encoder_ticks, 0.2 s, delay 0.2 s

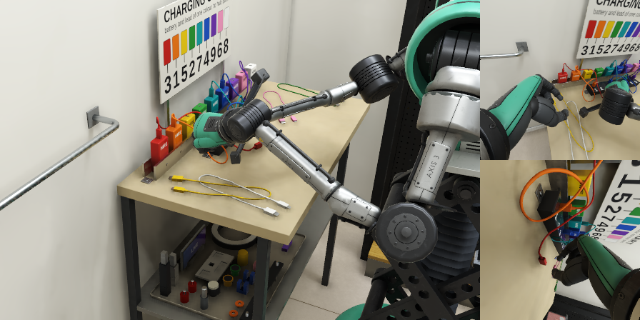R joints 46 -6 -63 57 -24 -111 44, 500 -88 50, -23 -76 -61, 95 -32 4, 9, tips 15 30 124, 15 64 126, 6 43 75, -10 40 66, -21 39 60. L joints 2 35 3 118 60 -62 28, 476 199 167, 7 -65 -76, -100 -4 -6, 12, tips 15 -27 124, 16 -66 126, 6 -44 74, -10 -40 66, -21 -39 59. Torso joints 309. Base. Camera 17 1188 744, 33 -80 -50, -91 -40 4
2572,1980,1337,2693,1778,784,2552,9,15,30,124,15,64,126,6,43,75,-10,40,66,-21,39,60,2075,2451,2085,3388,2730,1346,2371,12,15,-27,124,16,-66,126,6,-44,74,-10,-40,66,-21,-39,59,309,0,0,2048

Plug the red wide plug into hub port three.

2594,1971,1275,2622,1854,821,2620,9,15,30,124,16,65,126,6,43,75,-10,40,67,-21,40,59,2074,2451,2085,3388,2730,1346,2371,13,15,-27,124,15,-66,126,6,-44,74,-10,-40,65,-21,-39,60,309,0,0,2048
